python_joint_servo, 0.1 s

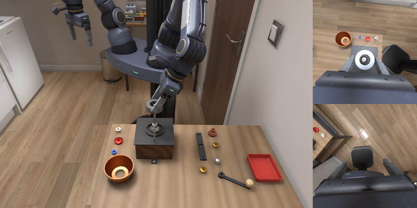R joints -4 17 32 106 -26 74 47, 367 -87 1129, 0 0 -100, 0 -100 0, 110. L joints 25 20 -14 94 21 57 76, 446 403 1041, 29 -38 -88, -80 -60 0, 59. Torso joints 584. Base. Camera 924 778 1500, -63 -49 -61, -61 79 0
right.servo_j([-0.063, 0.303, 0.567, 1.850, -0.462, 1.283, 0.816])
right.gripper.move(0.110)
left.servo_j([0.438, 0.341, -0.243, 1.649, 0.364, 0.991, 1.329])
left.gripper.move(0.059)
torso.move(0.584)
base.move(0.000, 0.000, 0.000)

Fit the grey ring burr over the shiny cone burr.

right.servo_j([-0.063, 0.301, 0.567, 1.852, -0.461, 1.282, 0.816])
left.servo_j([0.515, 0.436, -0.200, 1.691, 0.413, 0.870, 1.231])
left.gripper.move(0.051)
